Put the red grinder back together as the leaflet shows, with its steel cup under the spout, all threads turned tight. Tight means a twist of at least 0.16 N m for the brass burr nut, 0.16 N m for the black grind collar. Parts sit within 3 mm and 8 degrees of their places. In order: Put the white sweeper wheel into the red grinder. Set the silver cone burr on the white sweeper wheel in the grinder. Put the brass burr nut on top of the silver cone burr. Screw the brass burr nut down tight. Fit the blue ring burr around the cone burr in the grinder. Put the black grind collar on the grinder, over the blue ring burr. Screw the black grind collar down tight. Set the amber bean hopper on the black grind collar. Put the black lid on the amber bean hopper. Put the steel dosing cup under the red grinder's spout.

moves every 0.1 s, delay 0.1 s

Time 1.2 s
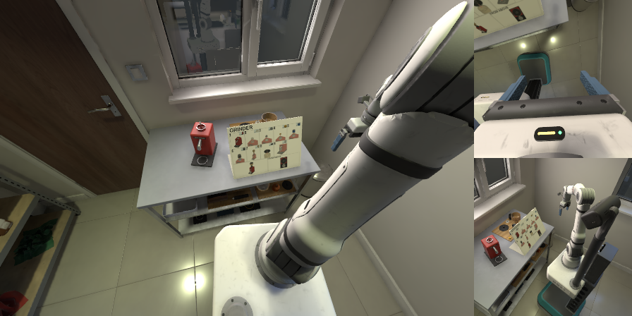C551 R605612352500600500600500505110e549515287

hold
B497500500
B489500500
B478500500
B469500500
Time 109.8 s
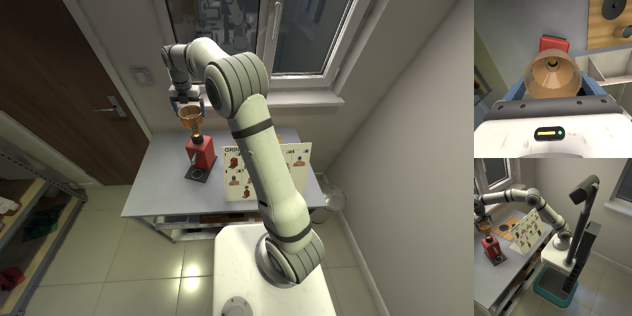C552 R446610400500600500600500498103e496535322

R500499500
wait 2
R500500500
R500502499
R500504499
R500504499
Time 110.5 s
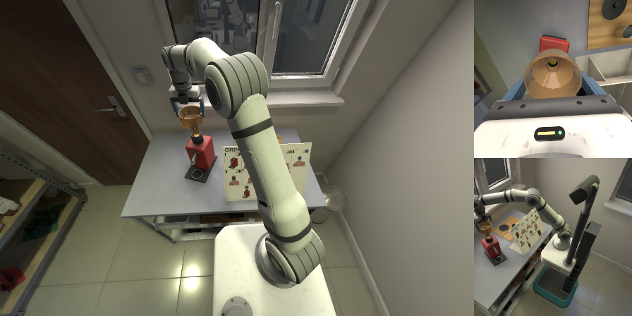C552 R446610400500600500600500498103e496535322

R500505500
R500505500
R500505500
R501505500
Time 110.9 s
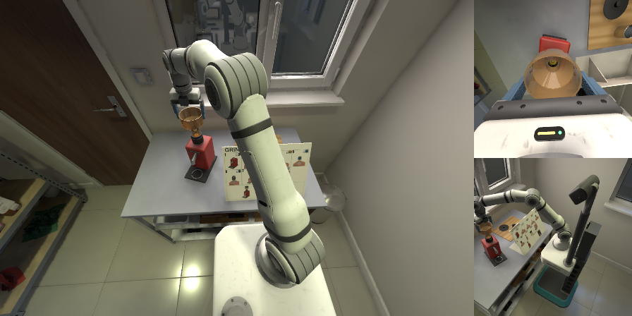C552 R446613400500600500600500498103e496536323

R501505500
R500505500
hold
hold
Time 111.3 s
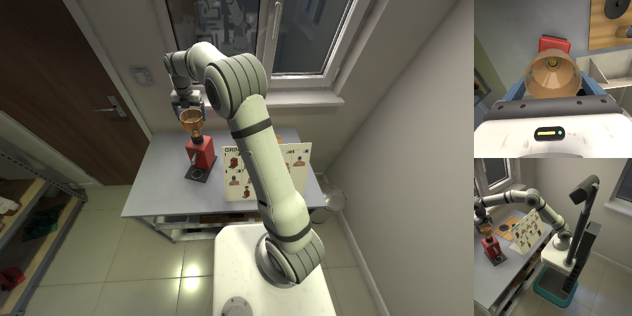C552 R446615400500600500600500498103e496536323

R500500499500500500510
hold
hold
R500500500
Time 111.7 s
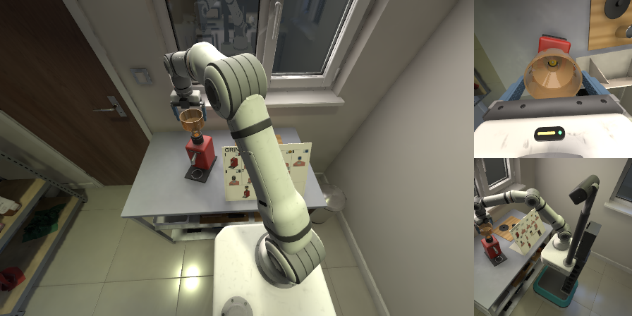C551 R446615400500600500600500498110e496536323

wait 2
R500488500
R501476500
R505469502
R512469506
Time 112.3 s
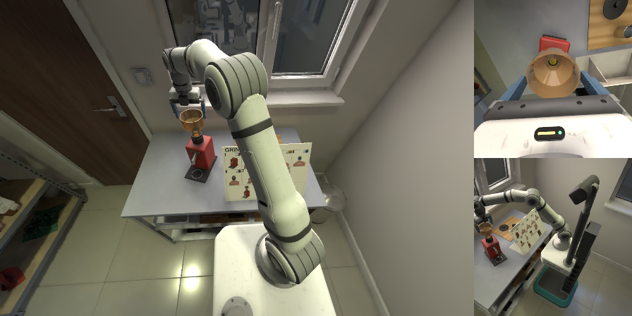C552 R446610400500600500600500498110e496535322

R525478514
R538491520500500500460
R545504523500500500460
R546513524500500500460
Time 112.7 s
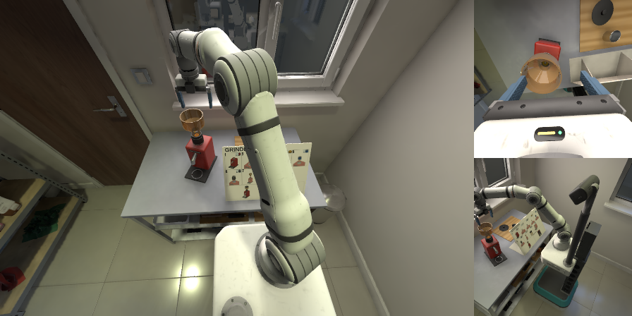C551 R456601405500600500600500498110e501534324

R544520523500500500460
R543524523500500500460
R542527521500500499460
R540530521500500499464
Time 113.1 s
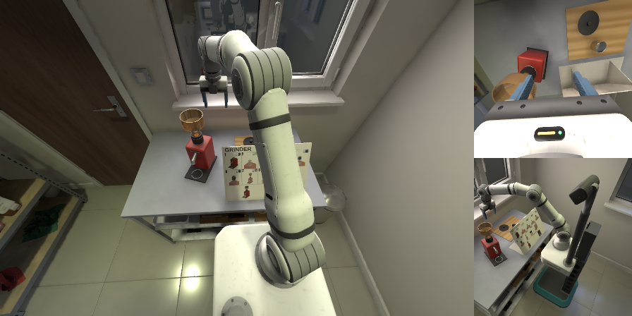C551 R476609415499600500600501498078e509535329

R539532521
R538534520
R536536519
R534537518
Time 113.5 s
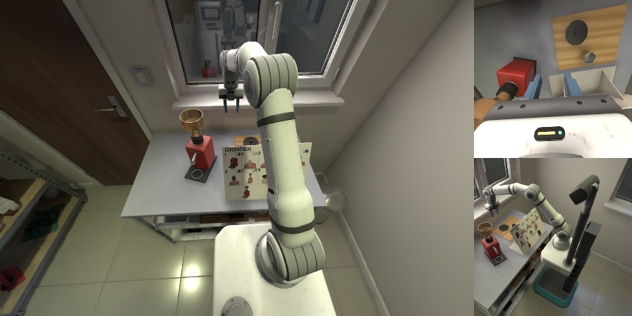C552 R493623424500600499600500498042e515540336

R533539517
R532541516501500500500
R529543515
R526544514
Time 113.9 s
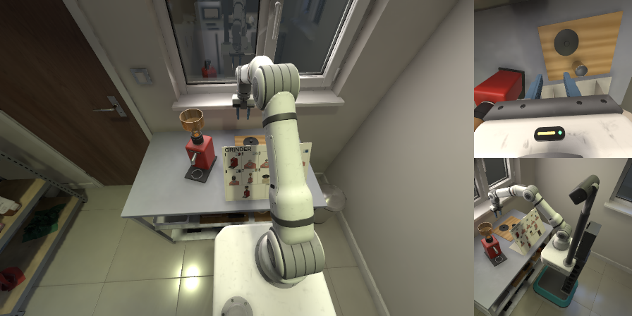C552 R508640432500600500600500498042e520548345

R523547513
R521549511
R517550509
R513550507
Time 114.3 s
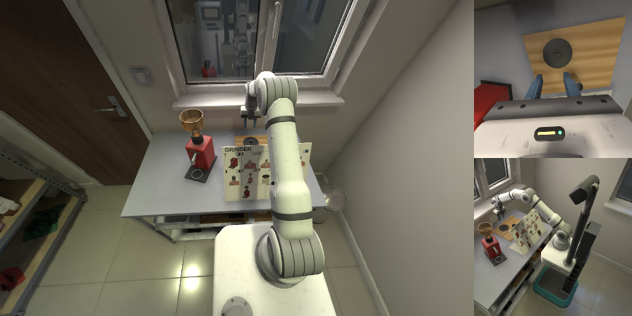C552 R518661437500600500600500498042e525560354

R507546504
R503540502
R501529500
R501518500
